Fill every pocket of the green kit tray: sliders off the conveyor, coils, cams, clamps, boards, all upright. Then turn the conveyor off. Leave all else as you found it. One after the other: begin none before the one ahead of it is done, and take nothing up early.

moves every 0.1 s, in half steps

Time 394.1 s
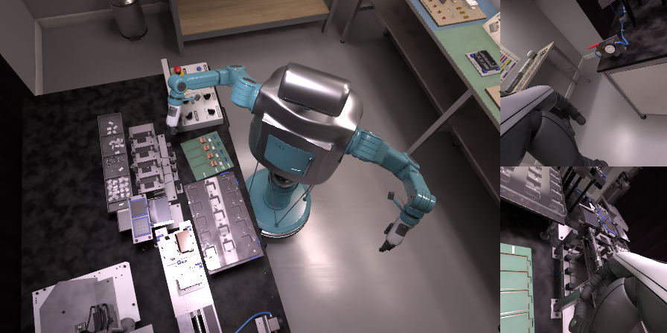C563 R437822460499600500471499404000t517536606i519556608m506544567e501790516 L644799331500600500544500590039t515490624i515416625m506456574e676793406

R564544530500460497500
R561548530501460499500
R561550530501462499500
R561550530501462499500
R558550530500460500500
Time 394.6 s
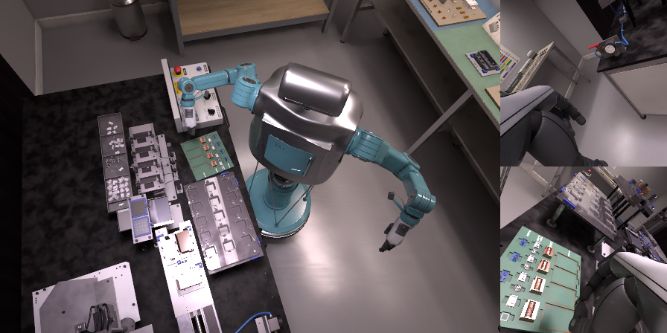C563 R453835469500600500507500400000t517536606i519556608m506544567e513789518 L644799331500600500544500590039t515490624i515416625m506456574e676793406

R557554529500460500500
R554556526500462500500
R547556524501464499500
R539554521501466499500
R525548512500474500500
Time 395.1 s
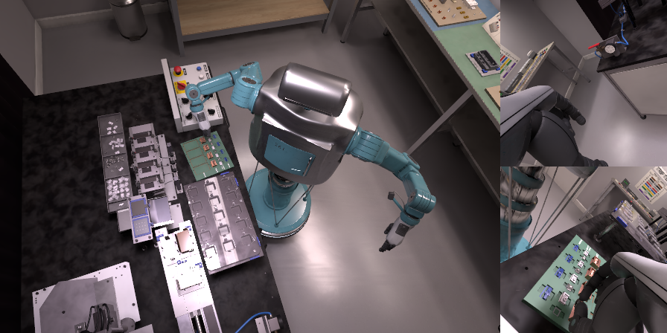C563 R466850475500600500539500408000t517536606i519556608m506544567e518788518 L644799331500600500544500590039t515490624i515416625m506456574e676793406

R513538505500484500500
R504520502
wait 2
R500500500
hold
R499506501
